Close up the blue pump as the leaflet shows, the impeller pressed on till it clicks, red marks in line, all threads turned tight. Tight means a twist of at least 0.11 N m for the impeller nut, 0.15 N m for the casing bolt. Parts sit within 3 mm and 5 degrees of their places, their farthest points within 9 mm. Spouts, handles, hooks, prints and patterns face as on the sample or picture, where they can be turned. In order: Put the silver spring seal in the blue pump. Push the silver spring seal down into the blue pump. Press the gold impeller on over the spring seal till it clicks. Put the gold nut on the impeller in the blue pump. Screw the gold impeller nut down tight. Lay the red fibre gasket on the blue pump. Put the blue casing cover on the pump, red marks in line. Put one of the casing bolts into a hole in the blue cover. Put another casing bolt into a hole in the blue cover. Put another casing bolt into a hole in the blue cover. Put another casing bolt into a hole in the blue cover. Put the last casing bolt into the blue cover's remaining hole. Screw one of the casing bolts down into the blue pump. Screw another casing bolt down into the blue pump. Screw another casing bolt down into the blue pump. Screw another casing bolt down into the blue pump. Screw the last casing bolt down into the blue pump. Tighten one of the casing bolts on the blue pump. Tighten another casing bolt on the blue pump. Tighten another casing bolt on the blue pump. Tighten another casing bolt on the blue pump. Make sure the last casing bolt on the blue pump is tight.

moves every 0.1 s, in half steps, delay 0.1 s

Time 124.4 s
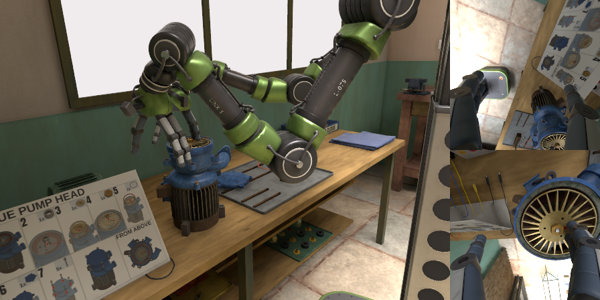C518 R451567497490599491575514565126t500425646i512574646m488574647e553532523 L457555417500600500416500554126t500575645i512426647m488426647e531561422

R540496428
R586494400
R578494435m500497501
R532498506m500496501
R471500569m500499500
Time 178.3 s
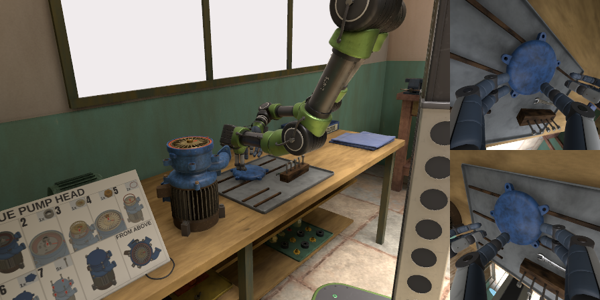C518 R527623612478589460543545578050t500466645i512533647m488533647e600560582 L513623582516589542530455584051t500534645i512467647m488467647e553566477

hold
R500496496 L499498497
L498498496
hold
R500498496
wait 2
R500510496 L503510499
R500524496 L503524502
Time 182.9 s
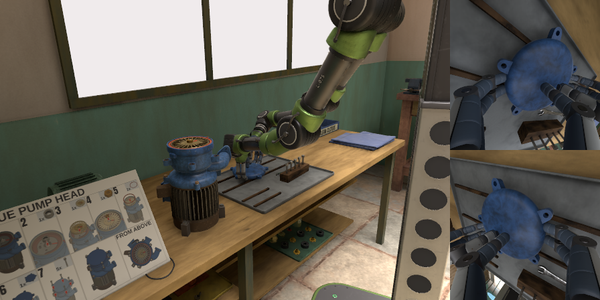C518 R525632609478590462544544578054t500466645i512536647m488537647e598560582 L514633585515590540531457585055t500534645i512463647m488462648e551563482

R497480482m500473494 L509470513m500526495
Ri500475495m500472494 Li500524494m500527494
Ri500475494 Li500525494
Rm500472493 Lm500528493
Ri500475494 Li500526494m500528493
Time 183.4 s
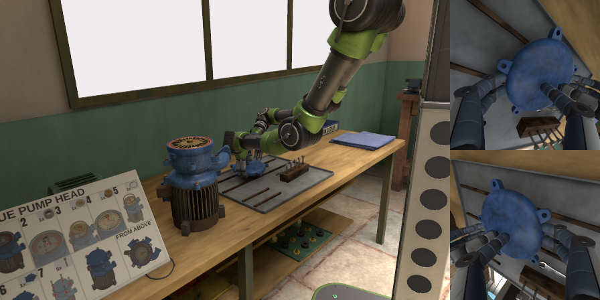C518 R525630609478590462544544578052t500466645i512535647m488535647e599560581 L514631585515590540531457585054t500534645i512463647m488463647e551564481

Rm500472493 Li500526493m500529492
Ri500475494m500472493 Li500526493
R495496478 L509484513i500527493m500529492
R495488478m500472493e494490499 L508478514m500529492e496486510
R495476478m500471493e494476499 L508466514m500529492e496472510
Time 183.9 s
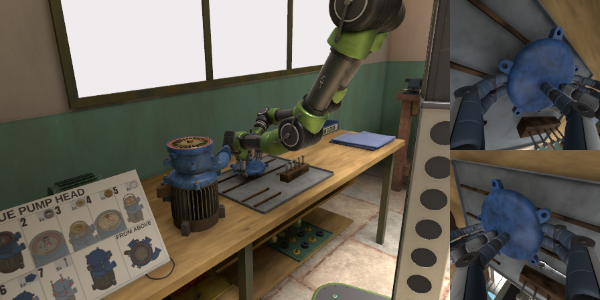C518 R525629609478590462544544578052t500466645i512534647m488535647e599560581 L514631585515590540531457585053t500534645i512465647m488465647e552564481

R495462478i500474493e493460500 L509450515i500527493m500529492e495456511
R495448478e496450500 L509436515e496446510
R495436478m500471492e498446496 L510422514m500530492e499444506
R495432478e498446496 L510420514e499442506
R495438478m500471492e497444498 L510424514i500527492e497440508
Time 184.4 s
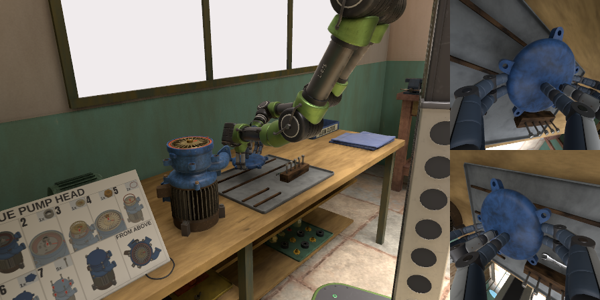C518 R525619609478590462544543578051t500466645i512534646m488534646e600551581 L514620585515590540531457585052t500534645i512465647m488465646e552555481

R495442478e496442500 L511430516i500528492e495438511
R495444478e493442500 L509432515m500531491e495438511
R495444478m500471493e493442500 L511432516e495438511
R495444478i500474494e494442499 L509432515e495438511
R495444478e494442499 L511432516i500528492e495438511
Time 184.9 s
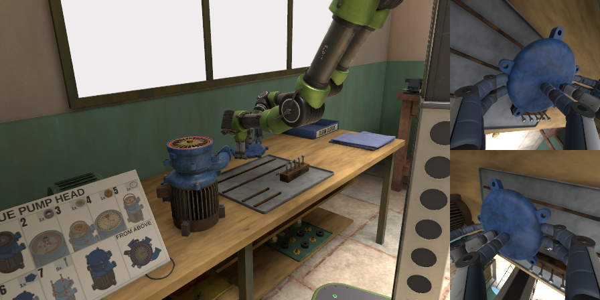C518 R525607609479590462544543578051t500466645i512533646m488534646e600540581 L514609585515590540531457585052t500534645i512466646m488466646e552543481

R495444478e493442500 L509432515e495438511
R495444478m500471493e494442499 L509432515m500531491e495438511
R495444478e494442499 L509432515e495438511
R495444478m500471493e494442499 L511432516m500531492e495438511
R494444475e494442499 L511430516e495438511
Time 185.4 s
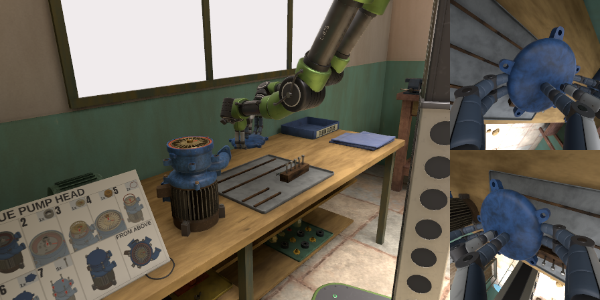C518 R525596609478590462544543578050t500466645i512533646m488533646e600528581 L514597585515590540531457585051t500534645i512466646m488466646e552532481

R494448475e493442500 L511434516i500528493m500531492e494438513
R494456475e491440504 L509444515e493436515
R496472476e491454504 L509458515m500532492e493450515
hold
L511482516
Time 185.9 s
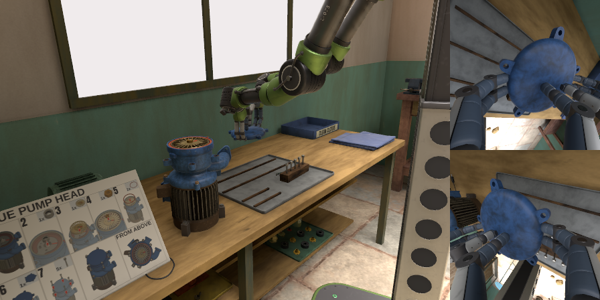C518 R525588609479590462544543579050t500466645i512533647m488533646e599518581 L514590584515590540531457585051t500534645i512467646m488467646e551522481

R493496477
Rm500470493
hold
R494498475
R494498475 L511484516
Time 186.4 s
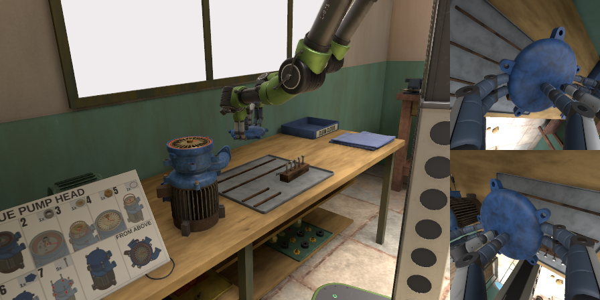C518 R525588609479590462544543579050t500466645i512533647m488534647e599518581 L514589585515590540531457585050t500534645i512467646m488467646e552522481

R494486475m500470492 L511472516
R495470478i500475493 L511456516
R495446478 L509432515
R496424476 L510412514
R495408474494500501500 L508394510
R491398469 L504386505506502499500
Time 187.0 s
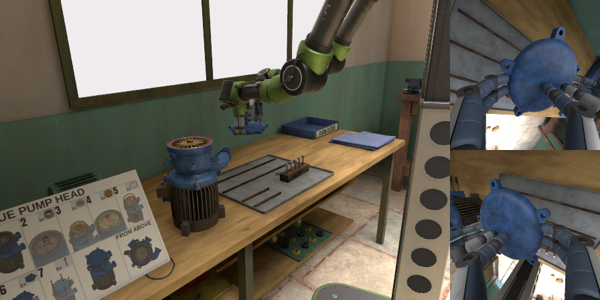C518 R525579609479590463544543579050t500466645i512533646m488533647e601520579 L514581585515590540531457585050t500534645i512468646m488467647e553523479

R482398458493504503500 L494388491506506499500i500526493
R474404444493508503500 L480394478507510497500m500530492
R462418425493512503500 L467410463507514497500i500525493m500529492
R452430411496516502500i500476494 L455424451506516499500i500524493
R447444403496516502500 L451440443506518499500m500528492
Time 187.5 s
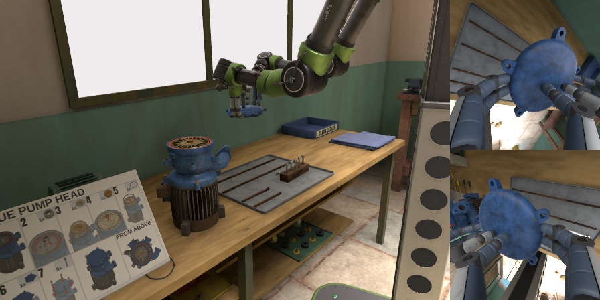C518 R522560603477590463549543576049t500466645i512532646m488533647e603523573 L509562579517590540535457583048t500534645i512469646m488469647e551523477

R447452403495518504500 L449450442506520499500
R452462411495516504500 L456460449506518499500i500523494m500527492
R459468422495514504500 L466466460504516498500i500522494
R466476437495510504500i500478494m500472492 L479474473504512498500
R474480451i500478495m500473492 L489480484504508498500i500521494m500526492
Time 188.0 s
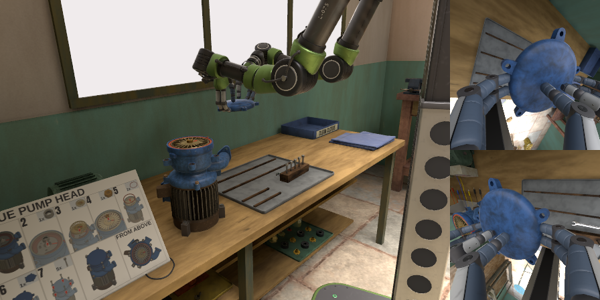C518 R513552589473590467557543570049t500466645i512531646m488532647e604526565 L497554566521590538545457578049t500534645i512469646m488469646e544521475

R483488463495504504500 L499484494
Ri500479495 L507488504504504498500m500525493
Rm500474492 Li500520494
hold
Ri500480495m500474493 Lm500525493
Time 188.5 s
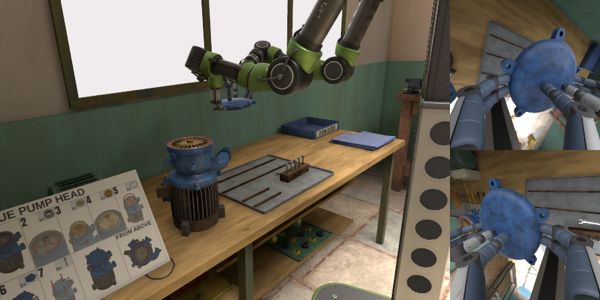C518 R511551586472590467559543568048t500466645i512531646m488531646e605526564 L495553563523590537547457577049t500534645i512469646m488468646e542520475

Rm500475493 Li500519495m500524493
hold
Ri500481495
Rm500476493 B500502500
Ri500481496 Li500519495m500524494 B500503500
Ri500482496 B499504500
Rm500477494 B499505500
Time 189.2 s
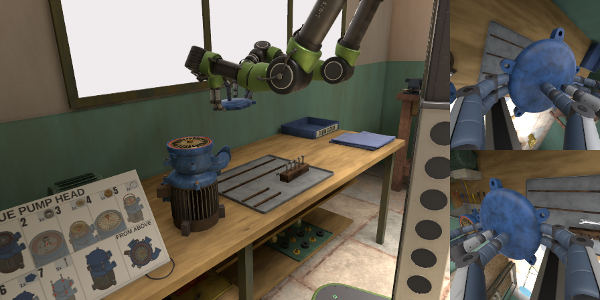C518 R511551585472590467559543568049t500466645i512532646m488532646e604526563 L495553562523590537547457577050t500534645i512468646m488467646e542520474

Ri500482496 B499506500
Li500519495 B500507500
Ri500483496m500477494 B499507500
B499508500
Rm500478494 B499509500
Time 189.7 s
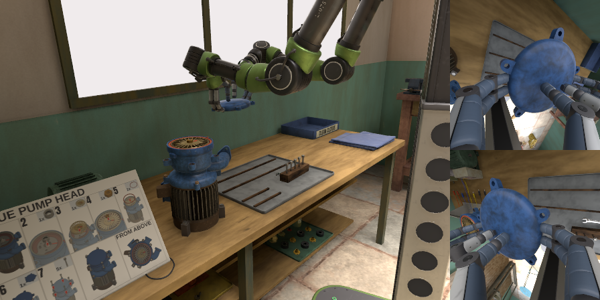C518 R510551581472590467559543568049t500466645i512532646m488532646e603526560 L493553559523590537547457577050t500534645i512468646m488467646e540520471

Ri500483496 B499510500
Li500518495 B499510500
Ri500483496 B499510500
Rm500478495 B499510500
B499511500
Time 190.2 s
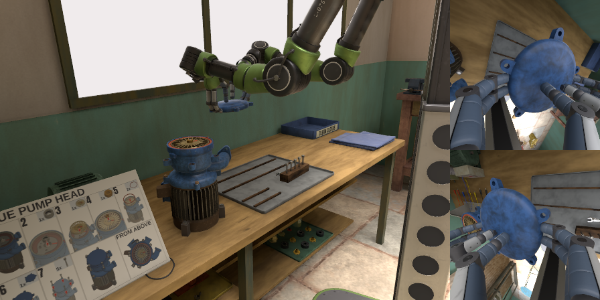C518 R507551576472590467559543568050t500466645i512533646m488533646e601526555 L491553554523590537547457577050t500534645i512467646m488467646e538520466

Li500518496m500524495 B499511500
B499511500
B498511500
R493494484i500483497 B498511500
L514492508 B499510500
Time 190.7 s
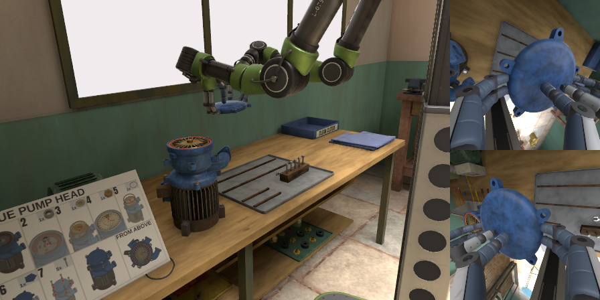C518 R505551571472590467559544568050t500466645i512533646m488533646e599526549 L489553548523590537547456577051t500534645i512467647m488467647e536520460

Rm500478495 B499510501
B499509500
Ri500483496 B499509500
B500508500
Lm500524494 B499508500
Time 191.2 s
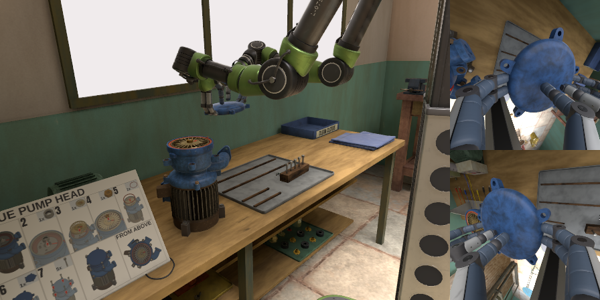C518 R503551566472590467559544568050t500466645i512533647m488533646e597526545 L487553544523590537547456577051t500534645i512467647m488466647e534520456

B499507500
B499506500
B500505500
B500504500
B500503500
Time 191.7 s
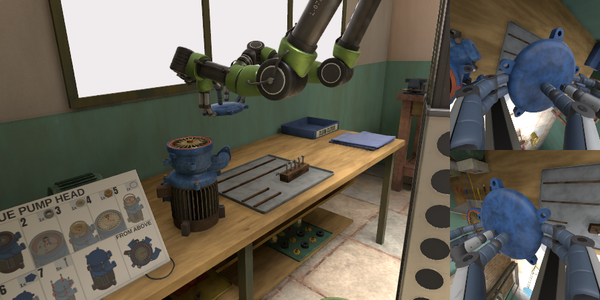C518 R502551563472590467559544568050t500466645i512533647m488533646e595526542 L486553541523590537547456577051t500534645i512467647m488466647e533520453

B499502500
Lm500525493 B499502500
hold
B500501500
B500502500
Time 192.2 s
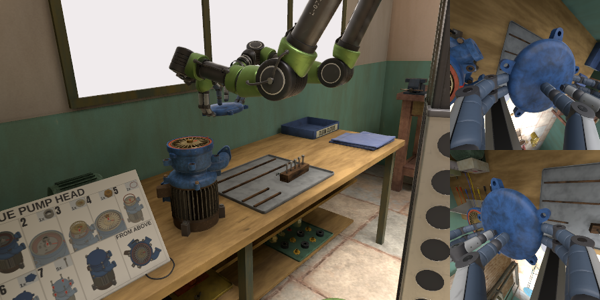C518 R502551562472590467559544568050t500466645i512533647m488533646e595526541 L486553540523590537547456577051t500534645i512467647m488467646e533520452

B500504500
B500505500
B499506500
Lm500525494 B499508500
B499509500
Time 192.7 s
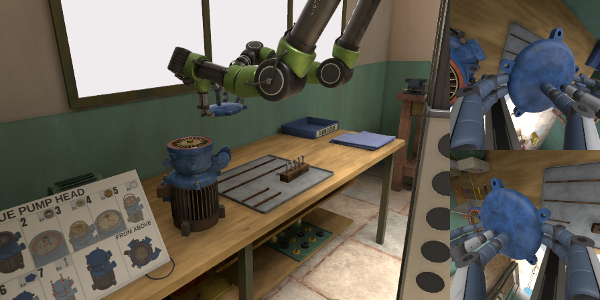C518 R500551560472590466559544568050t500466645i512533647m488533646e594526538 L484553538523590537547457577051t500534645i512467647m488467646e531520450

Li500518495 B499509500
B499510500
B499510500
B499510500
B499510500
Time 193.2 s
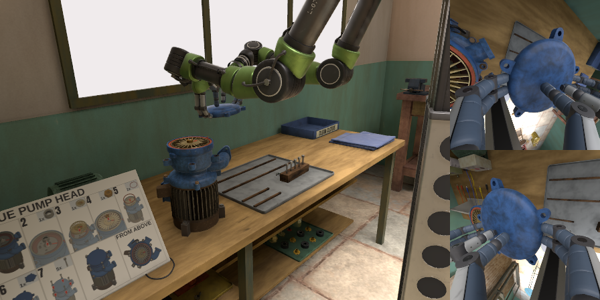C518 R498551555472590467559544568050t500466645i512533647m488533646e592526534 L482553533523590537547456577051t500534645i512467646m488467646e529520445

B499511500
B499511500
B499510500
Rm500478495 Li500518496 B499509500
B499508501
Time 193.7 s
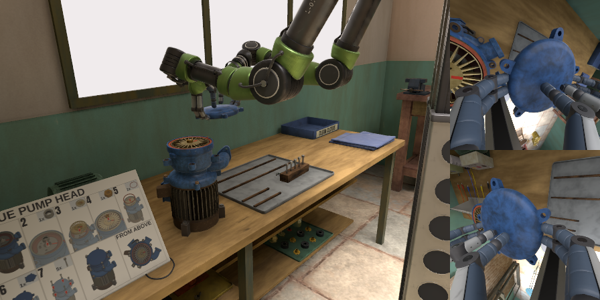C518 R496551550472590467559544568050t500466645i512533647m488533646e590526528 L480553527523590537547456577051t500534645i512467646m488467646e527520440

B499507500
B499506500
B499505500
B500504500
hold
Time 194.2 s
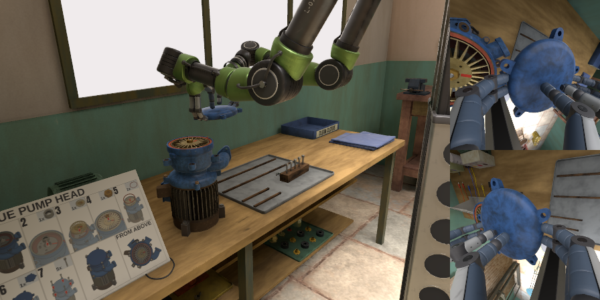C518 R495551547472590467559544568050t500466645i512533647m488533646e589526526 L479553525523590537547456577051t500534645i512467646m488467646e526520437

B500501500
B499501500
B499503500
B500504500
B500505500
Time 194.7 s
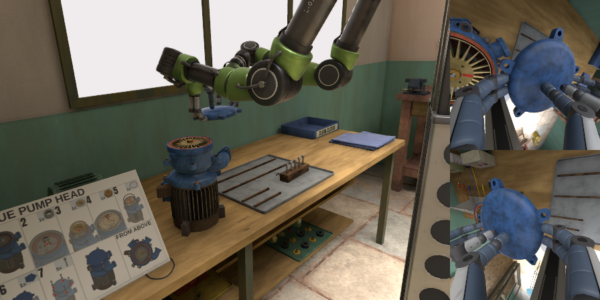C518 R495551546472590466559544568050t500466645i512533647m488533646e588526524 L479553524523590537547457577051t500534645i512467646m488467646e526520436

B499507500
B499509500
B499510500
B499510500
B499510500
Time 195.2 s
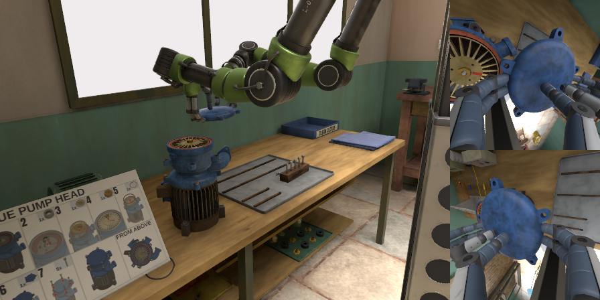C518 R493551541472590467559544568050t500466645i512533647m488533646e587526520 L477553519523590537547456577051t500534645i512467646m488467646e524520432

B499510500
B499510500
B499509500
B499509500
Ri500483495 B499508501
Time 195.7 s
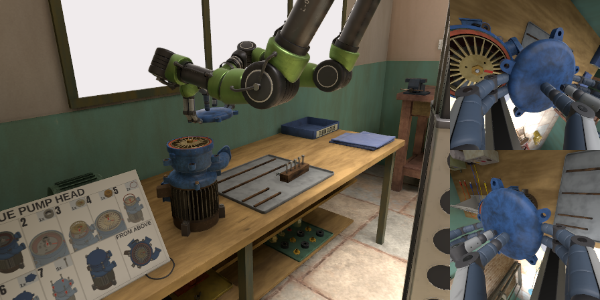C518 R491551537472590467559544568050t500466645i512533647m488533646e585526516 L475553515523590537547456577051t500534645i512467646m488467646e522520427

B499507500
B499505500
Ri500483496
Rm500477495 B500501500
hold
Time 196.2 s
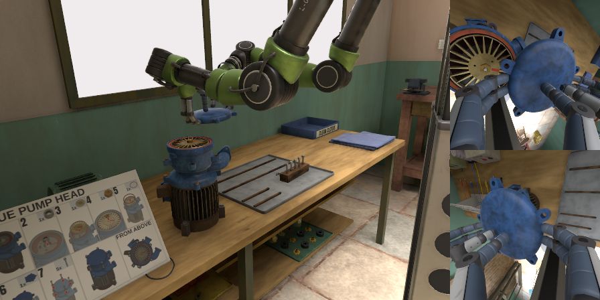C518 R490551534472590467559543568050t500466645i512533646m488533646e584526513 L474553512523590537547456577051t500534645i512467646m488467646e521520425

Li500517496
Ri500483497 Li500517497m500525495
hold
hold
Ri500482497 Lm500526494
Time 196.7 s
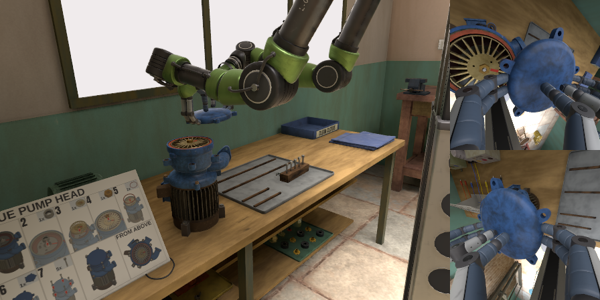C518 R490551535472590466559544568050t500466645i512533646m488533646e584526513 L474553513523590537547456577052t500534645i512466647m488466647e521520425

Li500519496
hold
R492496483 L510494506
R487496475496502502500 L503494499503504499500m500527493
R479498461496506502500 L494496487504506500500
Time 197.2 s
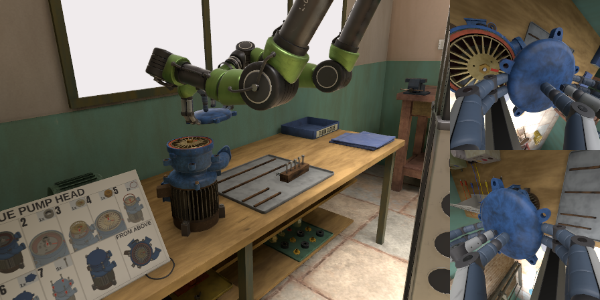C518 R490551534472590466559544568050t500466645i512533647m488533646e584526513 L474553512523590537547457577052t500534645i512466647m488466647e521520425

R469500443498512503500 L479498473506512499500
R460500428498516503500 L467502458504516498500i500520495m500527493
R451502413498518503500 L456502449504520498500
R447504408496520502500 L451504443503520499500
R446506410497518505500 L452508444503520499500
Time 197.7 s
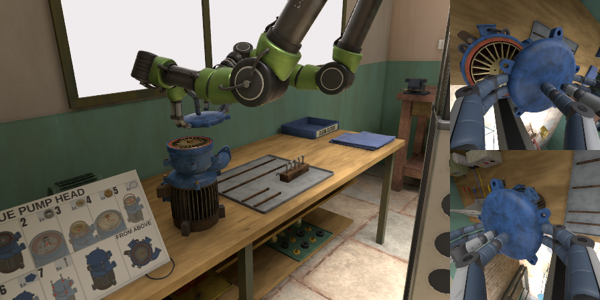C518 R483552523469590470566543561050t500466645i512533647m488533646e585528508 L465555502526590535555456571051t500534645i512466647m488466647e514517424

R450512417497516505500 L461514450503518499500m500527493
R458516431497512505500 L472518461
R467520444 L485522472504508498500
R474518458 L493520484i500520495
R481512469 L503514492
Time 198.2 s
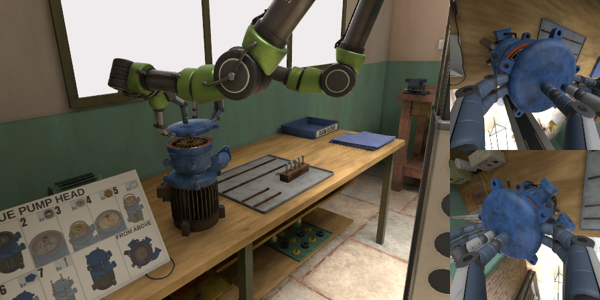C518 R476557512467590472571543556050t500466645i512533647m488534647e586529503 L456559493529590533561456566051t500534645i512466647m488466647e507513422

R486504477497502505500 L509506501
R489498484
Lm500527492
L515496510
Rm500476495
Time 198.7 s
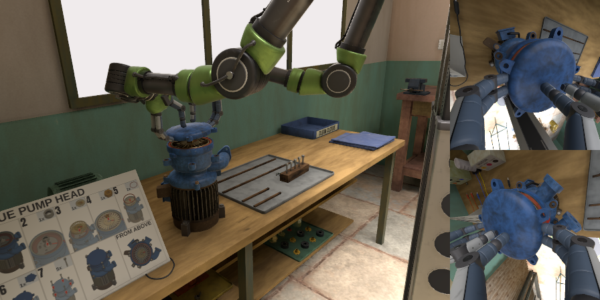C518 R475558510466590472571544555051t500466645i512533647m488534647e586529503 L456561492529590533561456566051t500534645i512467647m488467646e506513422

Li500520494
R493502489 L514500511
R493512489 L516508512m500527493
R495520490 L518514513
R493522489i500481496 L518518513i500519495
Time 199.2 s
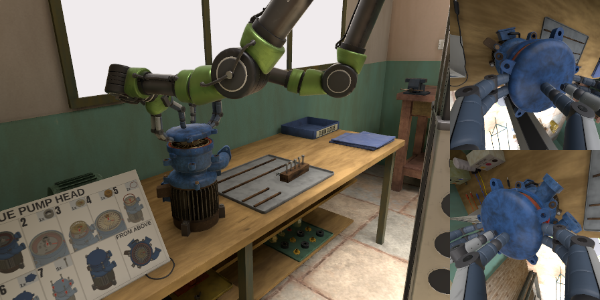C518 R475561510467590472571543555051t500466645i512534647m488534647e587529503 L455562492529590533561456566050t500534645i512468646m488467646e506513422

R492520490m500475494 L518518513
R490520489 L516516512
R490518489 L516514512
R491516487 L517512511i500519496m500526494
R491510487 L517508511i500518496
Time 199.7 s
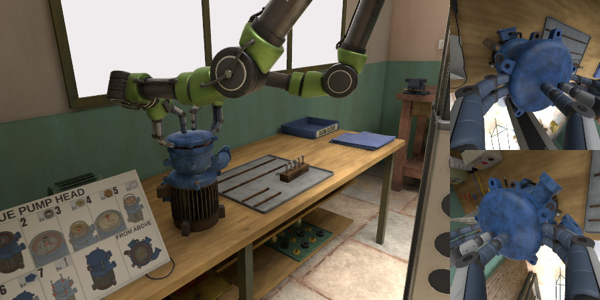C518 R475566511467590472571544555051t500466645i512534647m488534647e587529503 L455566492529590533561456566050t500534645i512468646m488467646e506512423

Ri500480495 L517504511502502497500
Rm500475494 L517500511
hold
Ri500482496
hold
hold
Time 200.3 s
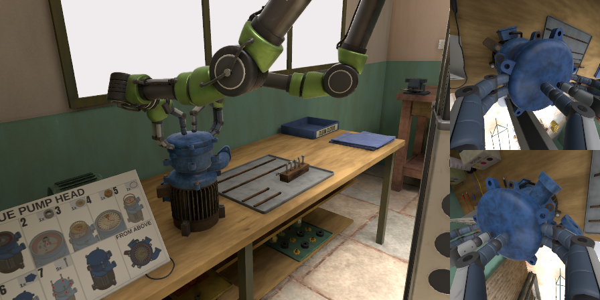C518 R476567511466590473571543555049t500466645i512532646m488532646e587529503 L455567492529590532561457566050t500534645i512467646m488467646e505512423

R493496489i500483497 L515500510i500518497
R494496491 L513500506
R495496492 L511502505
R497494493m500477495 L511502505
Ri500484497m500478495 Li500516497
R495494492i500486498m500479495 Lm500523494
Rm500480495 Li500513497
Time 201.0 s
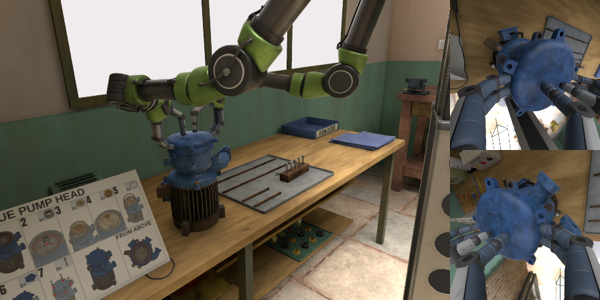C518 R476567511466590472571544555047t500466645i512530646m488530646e588529503 L455567492529590533561456566047t500534645i512471646m488470646e505512423

Ri500487498 Lm500521495
Rm500481496 Li500512497m500520495
Ri500488498 Li500511497
Ri500489498m500482496 L513500506m500519495
R494496494 L511500505503500499500i500510498m500519496
R496496495498498503500i500490498m500483496 L511500505503498499500i500509498m500518496
R498496496 L511502502i500508498m500517496
R498496496i500491499m500484497 L511502502502498497500m500516496
Ri500492499m500485497 Li500506499
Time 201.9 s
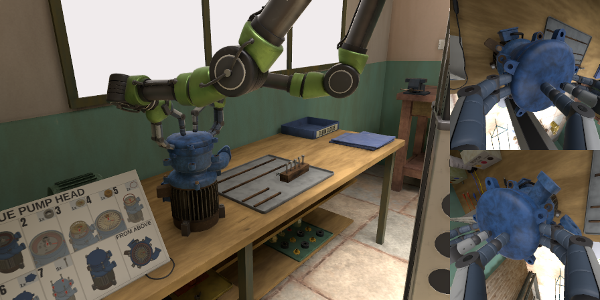C518 R476567511466590471570545556047t500466645i512530646m488530646e588529503 L455567491528590533561456566046t500534645i512471646m488471646e505512422

Rm500486497 Lm500514497
Ri500494499m500487497 Li500504500m500513498
Rm500488497 Li500503500m500512498
Ri500495499 Li500502500m500511498
Rm500489497 Li500502500m500511498
R498496496i500496500m500490498 Li500501500m500510498
Ri500497500m500490498 L508502503i500501500
R499498497i500497500m500491498 Li500500501m500509499
Ri500498500 L507502500m500508499
Rm500492498 Li500499500m500507499
Ri500499500 Li500499500
Rm500493499 Li500498500m500506500
Rm500494499 Lm500505500
Ri500501500m500495499 Li500498500m500504500
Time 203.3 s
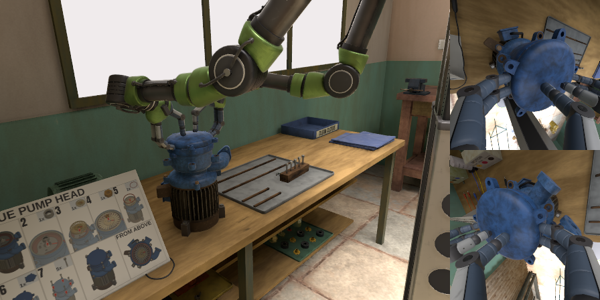C518 R476567511465589471570545556048t500466645i512531646m488530646e588529503 L455567491529589534560455566049t500534645i512467647m488470646e505512422

Lm500504500
R500498500m500496499 Lm500503500
R502498501i500501500 L504502498m500502500
R505498503m500496500 L502502497
R507498504i500501500m500497500 L499500494m500501500
R509498508i500501500m500498500 L495500492
R511498509500498500500m500499500 L494498491m500499500
R511490509m500502500 L493490489m500497500
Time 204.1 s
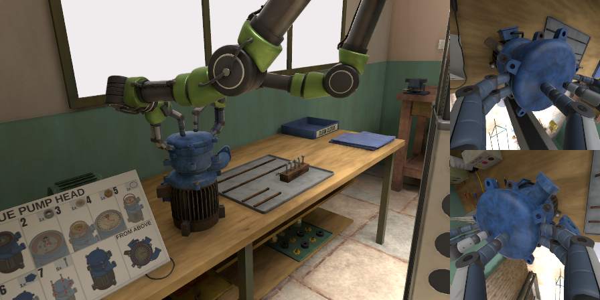C518 R477567512465589471570546555047t500466645i512532646m488528646e588529503 L454568490530589534560455566048t500534645i512467647m488471646e504511422

R512478507m500504500 L495478490m500496500
R510464506 L495464490
R510458506 L496456491
R510460506 L495458492
R508466505 L497466493
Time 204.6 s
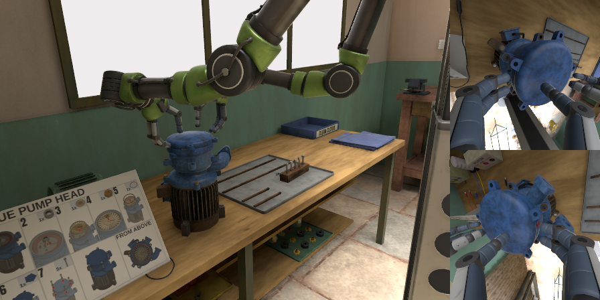C518 R479562514465589471569545556049t500466645i512533646m488532646e589529503 L453563489530589534560455566050t500534645i512467647m488467646e504512421

R506478501 L498478496
R504488500 L501488498
hold
hold
hold
